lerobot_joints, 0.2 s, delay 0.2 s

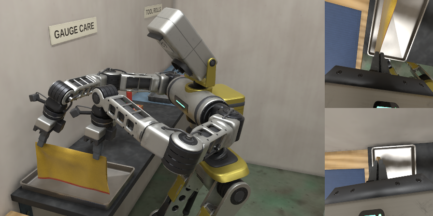R joints 101 -3 -88 48 -110 95 -100, 615 -30 1041, 38 -24 -89, -53 -85 0, 2. L joints 100 38 -79 102 -84 94 -156, 455 114 1040, 16 -14 -98, -67 -75 0, 2. Torso joints 369. Base. Camera 580 962 1553, -35 -85 -39, -93 37 1
{"right_j1.pos": 101.2, "right_j2.pos": -2.7, "right_j3.pos": -87.6, "right_j4.pos": 47.7, "right_j5.pos": -109.8, "right_j6.pos": 95.0, "right_j7.pos": -100.3, "right_grip.pos": 2, "left_j1.pos": 99.5, "left_j2.pos": 37.7, "left_j3.pos": -78.9, "left_j4.pos": 102.2, "left_j5.pos": -83.9, "left_j6.pos": 93.9, "left_j7.pos": -156.0, "left_grip.pos": 2, "t1.pos": 368.5, "forward.pos": 0.0, "left.pos": 0.0, "turn_left.pos": 0.0}

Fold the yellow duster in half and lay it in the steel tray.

{"right_j1.pos": 101.2, "right_j2.pos": -2.1, "right_j3.pos": -87.6, "right_j4.pos": 48.4, "right_j5.pos": -109.8, "right_j6.pos": 94.9, "right_j7.pos": -100.2, "right_grip.pos": 4, "left_j1.pos": 99.5, "left_j2.pos": 37.6, "left_j3.pos": -79.0, "left_j4.pos": 102.1, "left_j5.pos": -84.0, "left_j6.pos": 93.9, "left_j7.pos": -155.8, "left_grip.pos": 5, "t1.pos": 368.5, "forward.pos": 3.8, "left.pos": 0.1, "turn_left.pos": 1.1}
